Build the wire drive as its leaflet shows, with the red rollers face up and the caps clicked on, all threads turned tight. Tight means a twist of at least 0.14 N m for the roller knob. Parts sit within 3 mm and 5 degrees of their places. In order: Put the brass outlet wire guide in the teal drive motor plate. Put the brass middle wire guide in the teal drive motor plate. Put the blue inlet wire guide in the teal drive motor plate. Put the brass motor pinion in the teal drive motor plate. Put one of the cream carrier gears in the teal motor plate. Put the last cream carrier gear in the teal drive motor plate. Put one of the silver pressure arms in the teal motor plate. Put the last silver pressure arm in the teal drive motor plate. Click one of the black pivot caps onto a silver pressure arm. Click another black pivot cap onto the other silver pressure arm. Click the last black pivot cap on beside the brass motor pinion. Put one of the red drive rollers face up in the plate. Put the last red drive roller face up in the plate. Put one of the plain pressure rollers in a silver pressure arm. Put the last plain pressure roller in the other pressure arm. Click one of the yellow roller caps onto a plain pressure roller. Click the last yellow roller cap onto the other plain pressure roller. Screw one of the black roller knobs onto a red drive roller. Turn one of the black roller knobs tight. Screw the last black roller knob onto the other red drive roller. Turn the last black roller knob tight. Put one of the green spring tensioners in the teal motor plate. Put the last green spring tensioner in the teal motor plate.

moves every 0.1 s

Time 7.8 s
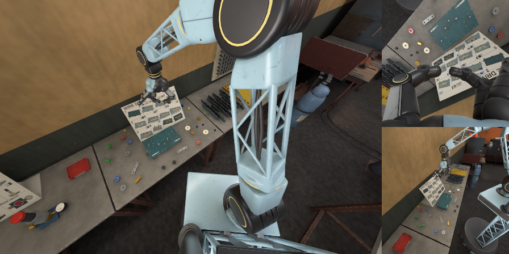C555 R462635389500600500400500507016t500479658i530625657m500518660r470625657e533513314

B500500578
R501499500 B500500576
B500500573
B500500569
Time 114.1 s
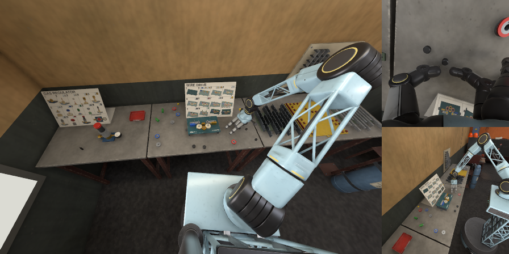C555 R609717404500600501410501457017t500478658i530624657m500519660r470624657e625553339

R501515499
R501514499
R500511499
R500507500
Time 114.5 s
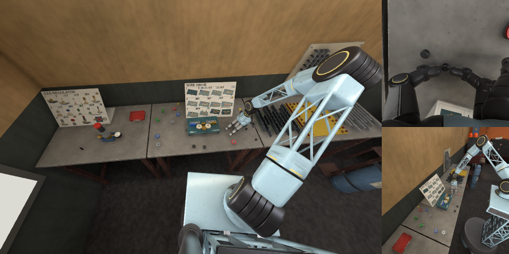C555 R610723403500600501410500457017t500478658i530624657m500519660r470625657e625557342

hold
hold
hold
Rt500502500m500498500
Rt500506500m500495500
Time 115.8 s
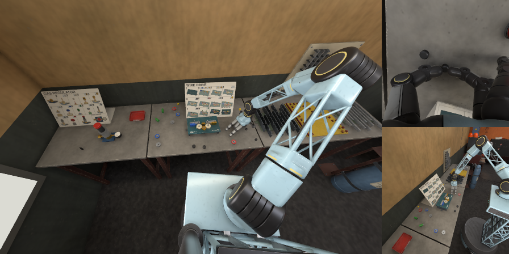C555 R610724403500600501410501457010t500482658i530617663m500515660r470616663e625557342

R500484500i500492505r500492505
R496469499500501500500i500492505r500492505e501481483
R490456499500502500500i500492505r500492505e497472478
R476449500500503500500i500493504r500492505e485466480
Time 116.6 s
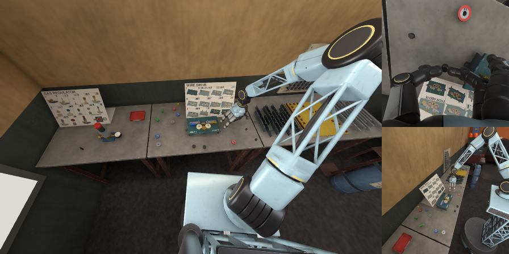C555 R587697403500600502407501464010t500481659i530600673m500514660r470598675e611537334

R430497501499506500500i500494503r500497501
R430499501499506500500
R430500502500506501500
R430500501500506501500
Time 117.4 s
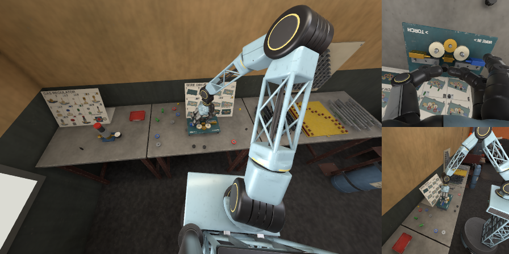C555 R528696404500600501402501482010t500482659i530594676m500515661r470594676e573535348

R441504501500503501500
R452508501500503501500
R463510501
R479512500
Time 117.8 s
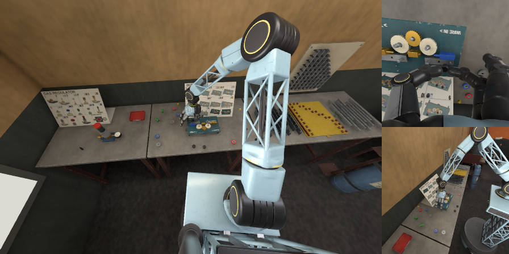C555 R507699404500600501401500486010t500482659i530594676m500515661r470594676e560540353

R493511500
R501507499
R501503499
hold
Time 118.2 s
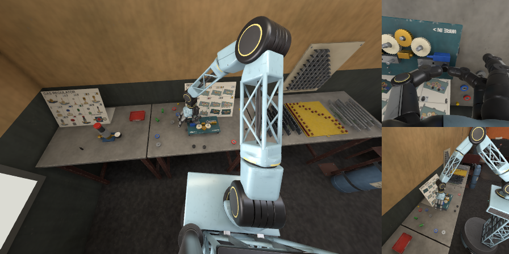C555 R505702404500600501401500486010t500482659i530594676m500515661r470594676e558542355

R500500500
hold
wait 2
R500501500500500498500
R500503501499501496500
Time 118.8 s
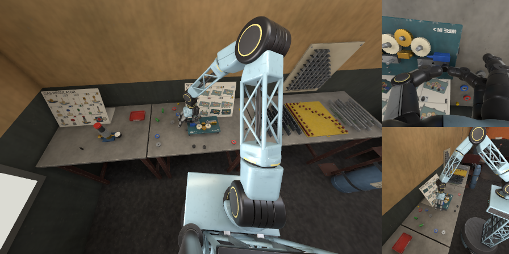C555 R505702405501600501401501486010t500482659i530594676m500515661r470594676e557542355

R499504501498500496500
R499505501499500497500
R501505500
R500505499
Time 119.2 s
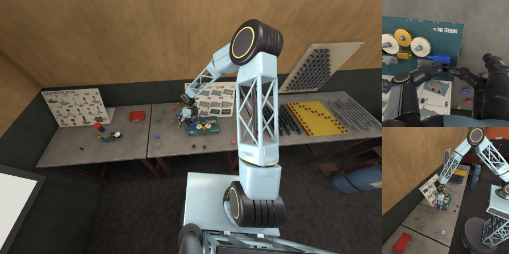C555 R505704405505600499401505486010t500482659i530594676m500515661r470594676e554544356

R500506500
R500506500
R500505500
R500506501
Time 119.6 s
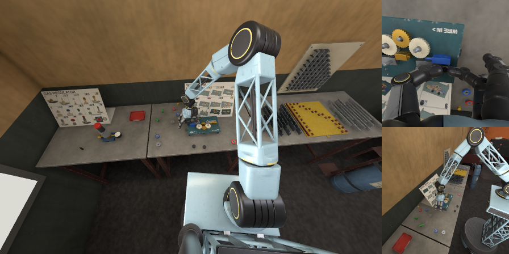C555 R505706405505600500401505486010t500482659i530594676m500515661r470594676e553545357

R500508501
R500510501
R500500501
hold
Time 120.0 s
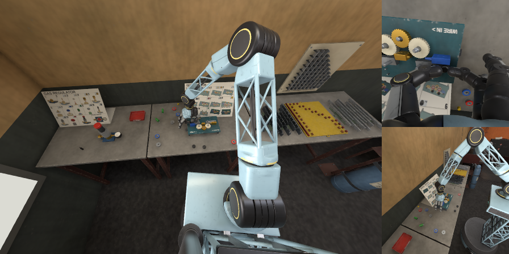C555 R505706405505600500401505486010t500481658i530594676m500515660r470594676e553545357

hold
hold
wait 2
R500500500
R500498500
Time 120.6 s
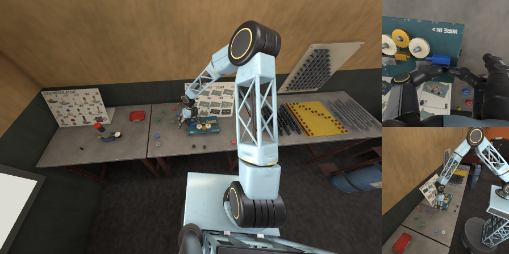C555 R505706405505600500401505486010t500482659i530594676m500515660r470594676e553545357

hold
R501497501
Rm500482489
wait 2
R500499500t500506497m500490495
Rt500501500m500499500
Rt500499500m500501500
hold
Rt500498500m500502500
R500498500t500497499i500511494m500504499r500511494
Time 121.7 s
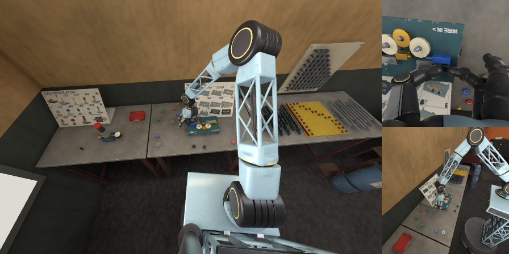C555 R505705405505600500401505486011t500481659i530594676m500516661r470594676e554545357

R500492500t500497499i500517491r500520489
R503484500500501500500t500498499i500517490r500520488
R513476499500505500500i500516490r500515490
R526472499500509500500i500513490r500511491
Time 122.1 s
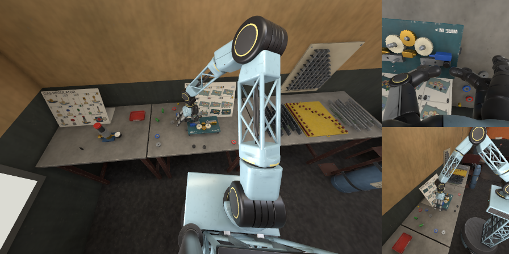C555 R507699404505600500401505489017t500478658i530614666m500519660r470615664e556540353

R544477499500514500500i500510492r500508493
R557487498500519500500r500506496
R563496498500522500500i500503497
R562501498500524500500i500503497
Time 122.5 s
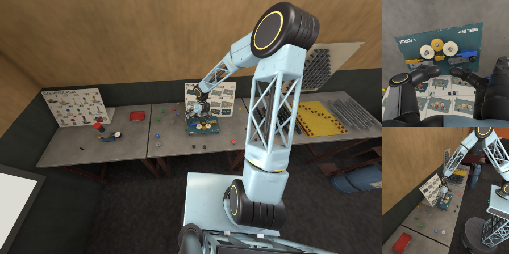C555 R529693404504600499401504514017t500478658i530620662m500519660r470625657e566533346

R560504498500526500500
R559504499501527500500i500506494
R559504499501528500500
R559504498501529500500
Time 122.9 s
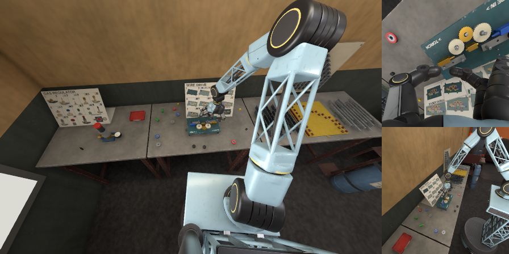C555 R554694404503600499414503551017t500478658i530619662m500519660r470624657e575531342

R558505498501529500500
R557504498501529500500
R558504498501529500500e524502495
R559504498501528500500
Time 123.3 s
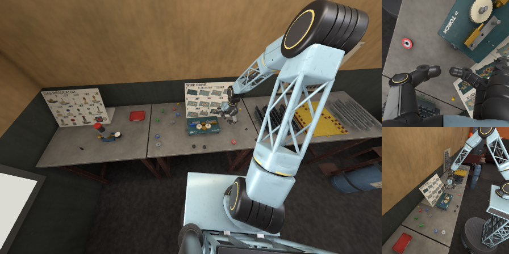C555 R575696403502600499439502579017t500478658i530619662m500519660r470624657e585531340

R560505498501528500500
R558505498501527501500i500503497
R559508498501525501500
R560512498501523500500i500506495
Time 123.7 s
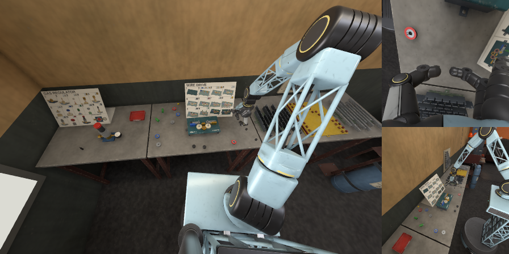C555 R603699402500600500479500598017t500478658i530618663m500519660r470624657e596533339

R554520498501520500500
R545526499501516500500i500508493
R531531499501512500500i500503497
R517530500501508500500
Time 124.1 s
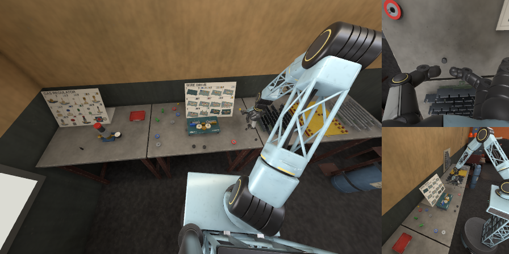C555 R622709402499600500504500600017t500478658i530625657m500519660r470624657e606542342

R506523500500504499500
R501515500500501499500
R499507500
R500503500
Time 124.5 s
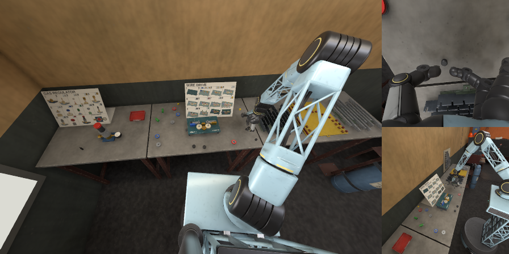C555 R624716402500600500508500600017t500478658i530624657m500519660r470624657e607547346

hold
hold
hold
R500506499
R499513498
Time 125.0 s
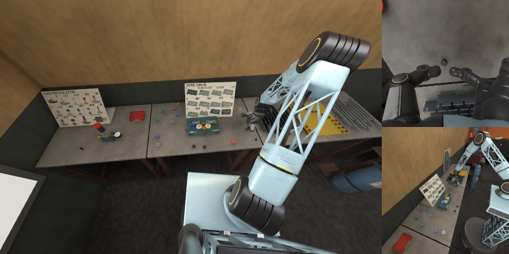C555 R624717402500600500507500600017t500478658i530625657m500519660r470624657e607547347

R499516498
R499514499
R500510499
R500507500
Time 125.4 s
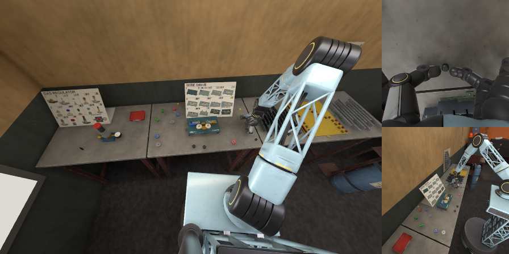C555 R623723401500600500507500600017t500478658i530625657m500519660r470624657e608551349

hold
hold
hold
Rt500504500m500496500
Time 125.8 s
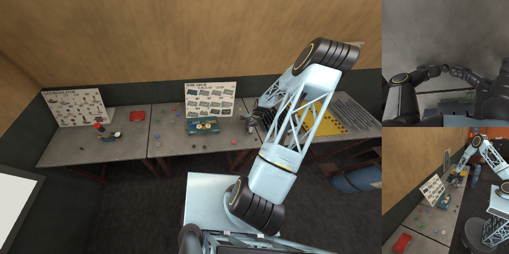C555 R623724401500600500507500600017t500478658i530625657m500519660r470624657e608552350

Rt500505500m500495500
Rt500505500m500495500
Rt500504500m500495500
Rt500501498m500497498
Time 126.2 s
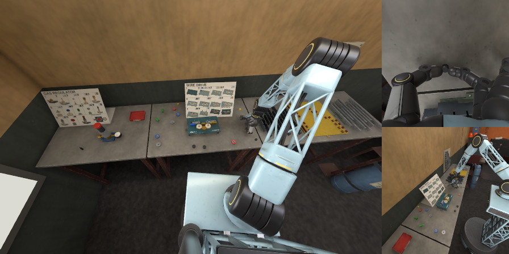C555 R623724401500600501507499600010t500482659i530625657m500515661r470624657e608552350

Rt500504496i500495505m500490494r500496503
Rt500508494i500493506m500484490r500493506
Rt500510494i500493506m500483490r500492506
R500496500500501500500t500511494i500492506r500492506
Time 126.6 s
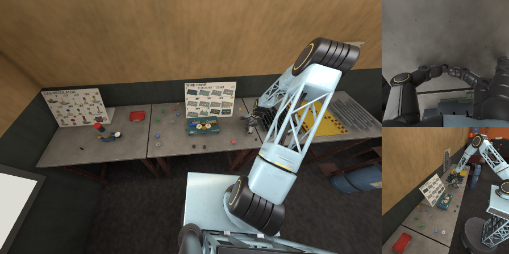C555 R623724401500600500508500600010t500481658i530618663m500514660r470617663e608552350

R499489500i500492506r500492506
R491482501500504500500t500512493i500492506r500492505
R476477503500510500500i500492505r500492505
R461476505500518500500i500492505r500492505
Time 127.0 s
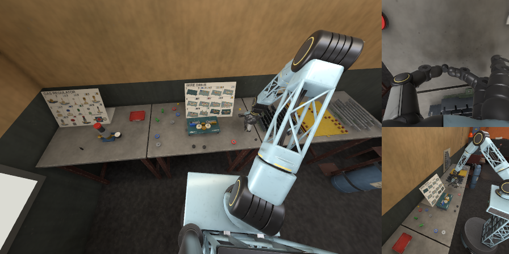C555 R617716402500600501518499598010t500481659i530607670m500514660r470607670e603547348

R452477506500526500500i500494504r500492505
R449480506500532500500i500494503r500492505
R449483507499534500500
R449484507499535500500
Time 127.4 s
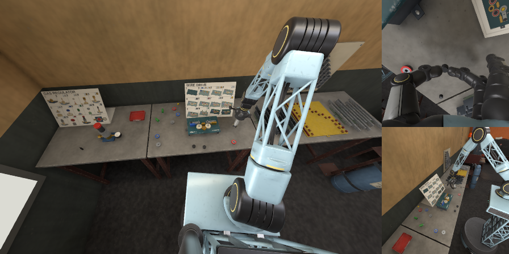C555 R596708404500600501560499580010t500481659i530600674m500514660r470599675e582539349

R450485507500536500500i500496502
R451485507500536500500
R451485506500534501500i500496502
R451486506500532501500
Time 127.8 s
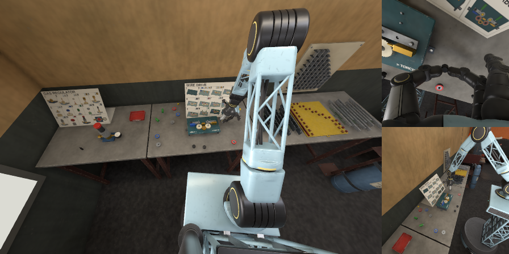C555 R575702407500600501592500540010t500481659i530597676m500514660r470598675e561535348

R452488506500528500500e456495494
R454492506499523500500
R461497506499517500500
R472503504500511500500
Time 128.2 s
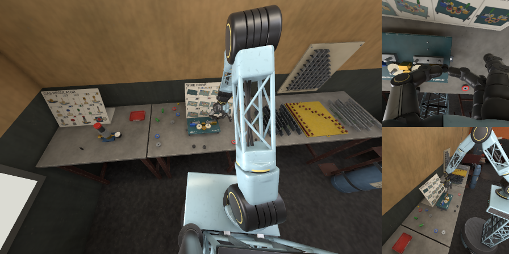C555 R559699409500600500599500511010t500481659i530596676m500514660r470598675e544534346

R485508502
R496509500
R501506500
hold
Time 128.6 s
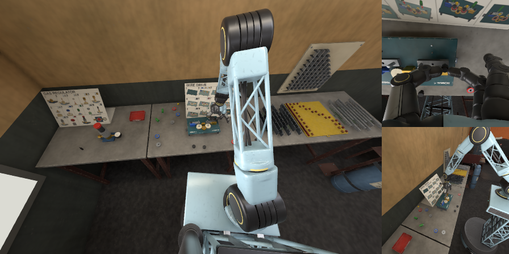C555 R555702410500600501600500507010t500481659i530596676m500514660r470598675e541536348

hold
hold
hold
R500501500500500501500
R499503500500500504500
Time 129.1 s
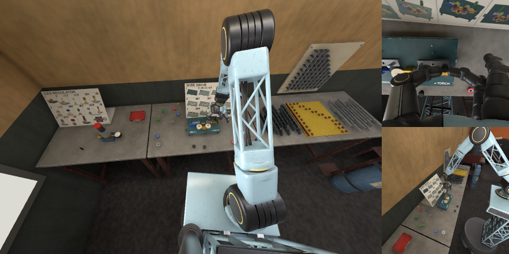C555 R555702410499600501600501507010t500481659i530596676m500514660r470598675e542536348

R500504500500500504500
R501505500500501503500
R499505499
R500505499
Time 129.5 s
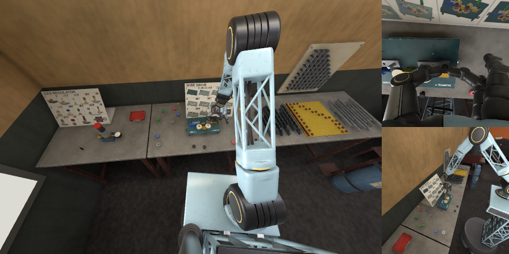C555 R555704410495600501600504507010t500481659i530596676m500514660r470598675e546537349

R501505500
R500506500
R499506500
R500505500
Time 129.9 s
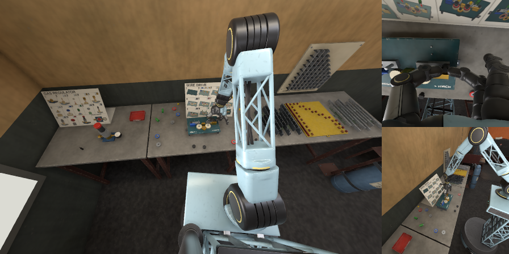C555 R555706410495600501600505507010t500482658i530596676m500515660r470598675e546538351

R500507500
R500508500
R500509500
R500500501
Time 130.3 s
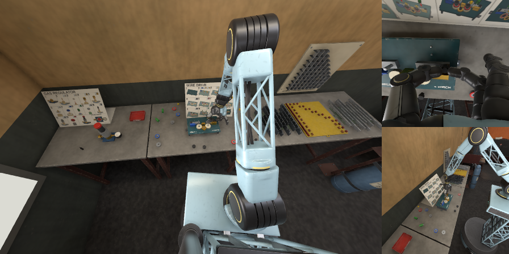C555 R555706410495600501600505507010t500481658i530596676m500515659r470598675e546538351

hold
hold
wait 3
R499500500
R499498500
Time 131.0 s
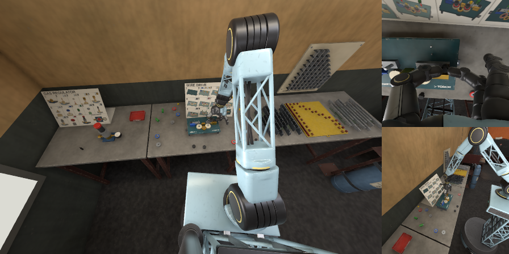C555 R555706409495600501600505507010t500482658i530596676m500515660r470598675e546538350

hold
R500497500
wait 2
R500499500t500508495i500499500m500486493
Rt500503499m500495498
Rt500499500i500501500m500501500
Ri500501500
Rt500498500m500502500
R500498500t500498500
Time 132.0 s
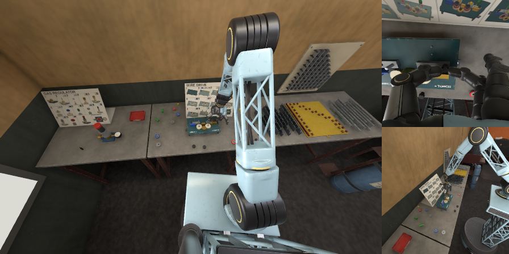C555 R555706410495600501600505507011t500481659i530596676m500516660r470598675e546538350

R500492500t500496500i500510494m500504500r500510494
R504486498t500498499i500517490m500503500r500515491
R518485492500502500500i500520487r500520487
R534487486500505500500i500516489r500515489
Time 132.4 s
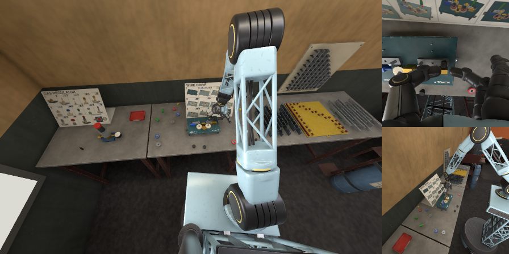C555 R558701408496600501600504506017t500478658i530611667m500519660r470613667e548534347

R549491480500508500500i500512491r500511491
R557496476500511500500i500508494
R561499475500513500500
R561501475499515500500r500505496
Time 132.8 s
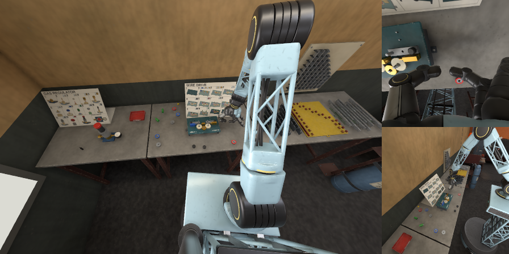C555 R580699399496600502599505491017t500479658i530624658m500519660r470620661e560530344

R560501475499516500500i500500499r500505496
R560501475500516500500
R560501475500516500500i500502498
R560502475500516500500i500505496
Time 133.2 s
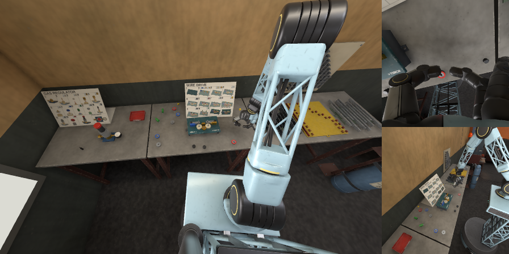C555 R605699389496600503595505468017t500479658i530620661m500519660r470623658e574529341

R559505475500515500500r500502498
R559509475500514500500i500503497
R553517478500512500500
R544524482500509500500
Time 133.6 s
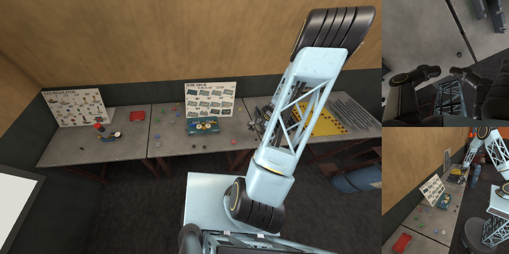C555 R627702380496600504587506451017t500479658i530625657m500519660r470623659e590533341

R528529489500507500500
R516529493500505500500
R506523497
R501515499
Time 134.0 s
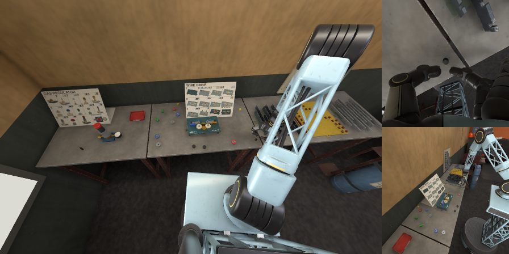C555 R637715376495600504582506444017t500479658i530625657m500519660r470623659e601541344

R500507500500500499500
hold
R499501500
hold
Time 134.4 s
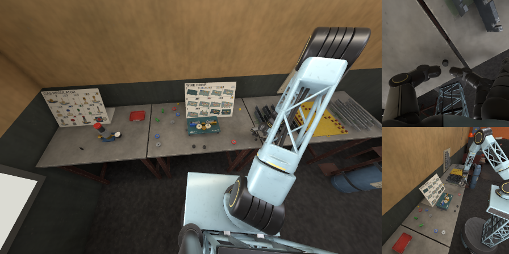C555 R638717376496600504582506444017t500479658i530625657m500519660r470623659e601542345

hold
hold
R499506500
R499512500
